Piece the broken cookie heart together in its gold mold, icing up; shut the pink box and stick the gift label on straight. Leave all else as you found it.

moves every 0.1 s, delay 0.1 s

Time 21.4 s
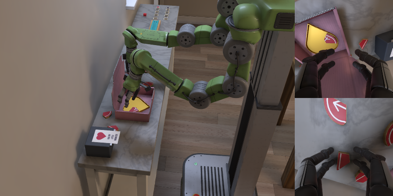C540 R476785648500600500532500405048t518468647i518532646m482532647r482468646e550713630 L474758554471596505451490413050t518534647i518468646m482468647r482533647e559730530

L497488468492530508500
L497488469492529508500
L498488469492529508500
L497488468491529508500
L497487466490528508500
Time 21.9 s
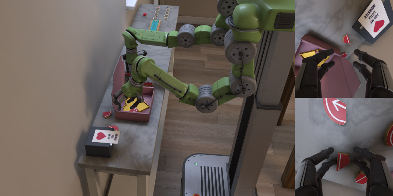C540 R476786648500600500532500405048t518468647i518532646m482532647r482468646e550713630 L473752536462592511416470455049t518533647i518468647m482467647r482533647e564730523

L496486463490528509500
L496486462491526509500
L497487466492520507500
L498490473494514505500
L499494485497508503500
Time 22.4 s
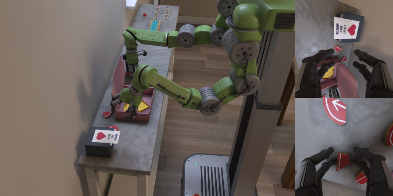C540 R476786648500600500532500405048t518468647i518532646m482532647r482468646e550713630 L470744517455588515411454503049t518533647i518468647m482467647r482533647e565728517

hold
hold
hold
hold
hold
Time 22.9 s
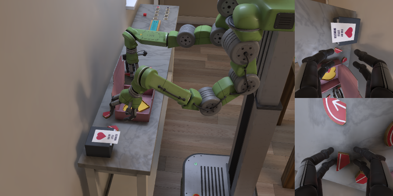C540 R476786648500600500532500405048t518468647i518532646m482532647r482468646e550713630 L470744515454587516412452507049t518533647i518468647m482467647r482533647e565728516

R502499500
hold
hold
Re499501500 Le502494501
L501499500
Rt500503500i500497500m500497500r500503500
